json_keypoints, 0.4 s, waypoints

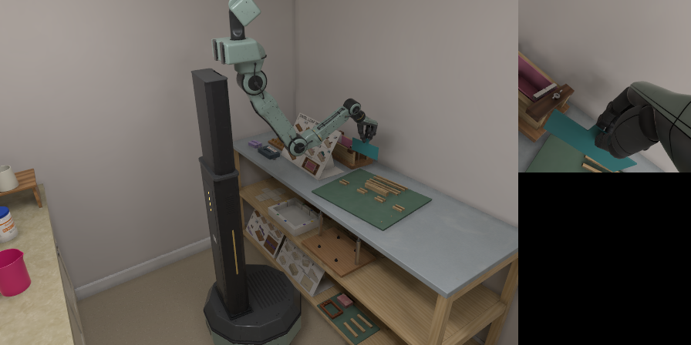R 727 -28 237, 7 0 -100, 99 13 7, 0, tips 19 48 148, 30 64 150, 9 65 149, -14 51 67. Base. Camera -575 -1562 1080, 35 81 -47, 91 -42 -5
{"arm": {"points": [718.3, -28.0, 356.6, 717.0, -28.8, 236.2, 736.7, -26.2, 237.6], "thumb": [19.5, 47.6, 148.3], "index": [30.3, 64.4, 149.8], "middle": [8.5, 64.9, 149.2], "ring": [-14.3, 51.4, 66.9]}, "base": [0.0, 0.0, 0.000]}

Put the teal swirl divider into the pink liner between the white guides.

{"arm": {"points": [755.4, 110.6, 378.0, 754.6, 110.8, 257.6, 775.0, 112.2, 259.2], "thumb": [21.4, 61.9, 143.0], "index": [29.2, 56.9, 147.5], "middle": [7.8, 58.6, 146.3], "ring": [-14.3, 51.4, 66.8]}, "base": [-0.1, 0.0, 0.000]}
